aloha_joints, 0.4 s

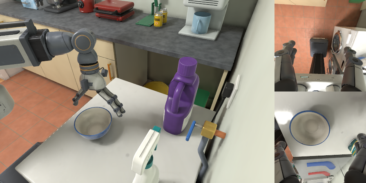R joints 52 92 16 -13 -92 29, 274 -548 121, -19 -14 -97, 16 -98 11, 126, tips 0 -96 131, 12 96 133, -12 96 133. L joints -19 113 191 0 -113 109, 581 -15 343, 0 0 -100, 0 -100 0, 126, tips 0 75 145, 12 -74 147, -12 -74 147. Torso joints 687. Camera -17 -896 574, 64 40 -65, 50 -86 -3
[-0.334, 1.977, 0.191, -0.001, -1.978, 1.905, 1.00, 0.000, 0.075, 0.145, 0.012, -0.074, 0.147, -0.012, -0.074, 0.147, 0.907, 1.599, 0.016, -0.233, -1.605, 0.509, 1.00, 0.000, -0.096, 0.131, 0.012, 0.096, 0.133, -0.012, 0.096, 0.133, 0.687]

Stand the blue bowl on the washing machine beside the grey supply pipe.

[-0.334, 1.977, 0.191, -0.001, -1.978, 1.905, 1.00, 0.000, 0.075, 0.145, 0.012, -0.074, 0.147, -0.012, -0.074, 0.147, 0.893, 1.582, 0.015, -0.185, -1.679, 0.493, 1.00, 0.000, -0.096, 0.130, 0.012, 0.096, 0.132, -0.012, 0.096, 0.132, 0.687]
